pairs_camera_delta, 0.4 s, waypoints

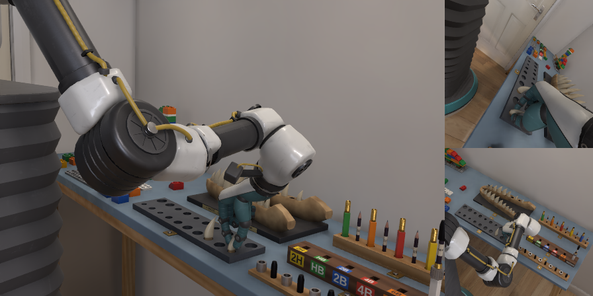R 20 175 937, -8 97 24, -61 -24 76, 1, tips 15 34 124, 16 56 125, 6 44 74, -10 41 66, -21 39 59. Base. Camera 1195, 4 -98 -20

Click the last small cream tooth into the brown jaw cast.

position x=+0 y=-9 z=-2 rotation rx=+0.1 ry=-0.6 rz=-0.3 grip=-1 thumb thumb_x=+1 thumb_y=+7 thumb_z=-2 index index_x=+1 index_y=-6 index_z=-2 middle middle_x=+0 middle_y=+0 middle_z=-5 ring ring_x=+0 ring_y=+0 ring_z=-4 little little_x=+0 little_y=+0 little_z=-4 | base forward=+0 left=+0 turn_left=+0.0
